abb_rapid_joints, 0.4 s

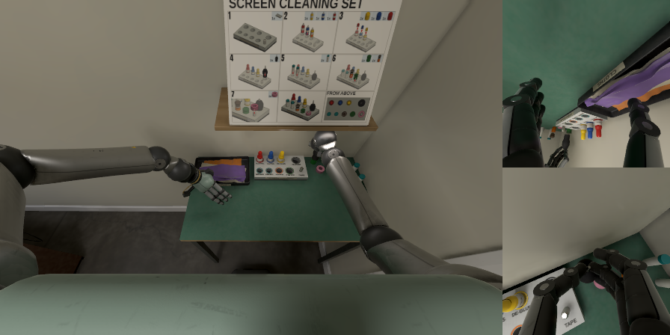R joints 23 19 -19 84 5 -72 121, 708 -331 143, 55 -29 -78, -36 -93 9, 2, tips 0 -8 143, 23 20 147, 0 11 148, -23 19 147. L joints 76 49 -112 104 -33 -11 -13, 517 150 94, 23 -39 -89, 85 52 -1, 126, tips 0 75 145, 23 -74 147, 0 -74 147, -23 -74 147. Torso joints 867. Base. Head 0 54. Camera 128 0 784, 58 0 -81, 0 -100 0
T_ROB_R: MoveAbsJ [23.1,19.4,-18.8,83.6,5.1,-72.0,121.4], vmax, fine, tool0;
T_ROB_R: g_MoveTo 1.7;
T_ROB_R: Set_thumb [0.0,-8.3,143.1];
T_ROB_R: Set_index [23.0,19.5,147.1];
T_ROB_R: Set_middle [0.0,11.2,147.9];
T_ROB_R: Set_ring [-23.0,19.5,146.8];
T_ROB_L: MoveAbsJ [76.4,49.0,-112.1,103.7,-32.5,-11.1,-13.0], vmax, fine, tool0;
T_ROB_L: g_MoveTo 126.1;
T_ROB_L: Set_thumb [0.0,75.4,144.9];
T_ROB_L: Set_index [23.0,-73.8,146.6];
T_ROB_L: Set_middle [0.0,-73.8,146.8];
T_ROB_L: Set_ring [-23.0,-73.9,146.7];
Set_torso [867.3];
Set_base [0.0,0.0,0.0];
Set_head [0.1,54.3];

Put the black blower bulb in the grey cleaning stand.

T_ROB_R: MoveAbsJ [23.0,16.5,-21.3,84.5,4.4,-71.0,119.1], vmax, fine, tool0;
T_ROB_R: g_MoveTo 0.0;
T_ROB_R: Set_thumb [0.0,-0.1,139.5];
T_ROB_R: Set_index [23.0,19.4,147.1];
T_ROB_R: Set_middle [0.0,-2.5,142.5];
T_ROB_R: Set_ring [-23.0,19.9,146.5];
T_ROB_L: Set_thumb [0.0,75.0,145.2];
T_ROB_L: Set_middle [0.0,-73.2,147.2];
T_ROB_L: Set_ring [-23.0,-74.0,146.8];
Set_base [-0.1,0.0,0.0];
